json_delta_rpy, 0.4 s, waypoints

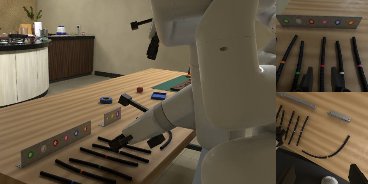R 372 -277 1102, 18 27 -95, 23 -95 -23, 89. L 363 32 885, 79 -9 -61, -12 -99 0, 32. Camera 93 749 1214, 29 -93 -23, -95 -31 5

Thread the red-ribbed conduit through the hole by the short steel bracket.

{"right": {"position": {"x": -0.1, "y": 0.2, "z": 0.1}}, "left": {"position": {"x": 0.5, "y": -1.2, "z": -8.9}, "rotation": {"roll": 0.0, "pitch": -0.1, "yaw": 0.0}, "grip": 0.26}}
